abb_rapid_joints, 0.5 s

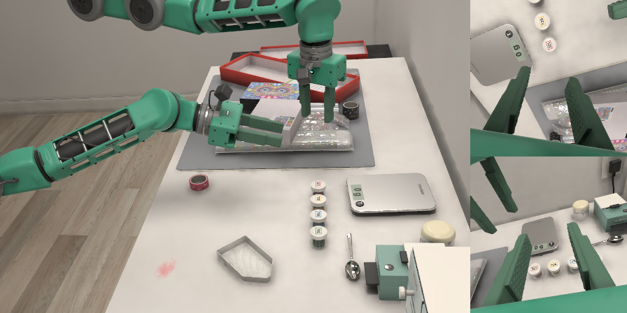R joints -24 -8 -6 118 128 43 30, 548 -92 954, 97 0 -26, 0 -100 0, 46. L joints -22 51 21 26 138 122 -142, 620 -12 948, 0 0 -100, -85 53 0, 45. Torso joints 470. Camera 623 -1021 1474, -16 84 -52, 99 12 -10
T_ROB_R: MoveAbsJ [-24.5,-8.4,-6.3,118.2,127.6,43.4,30.0], vmax, fine, tool0;
T_ROB_R: g_MoveTo 46.1;
T_ROB_L: MoveAbsJ [-21.7,50.7,21.0,26.4,138.4,121.6,-142.2], vmax, fine, tool0;
T_ROB_L: g_MoveTo 44.7;
Set_torso [469.5];

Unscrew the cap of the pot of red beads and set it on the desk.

T_ROB_R: MoveAbsJ [-24.5,-8.5,-6.1,118.6,128.0,44.0,29.2], vmax, fine, tool0;
T_ROB_L: MoveAbsJ [-21.7,50.4,22.1,25.9,138.1,122.1,-142.5], vmax, fine, tool0;
Set_torso [413.9];
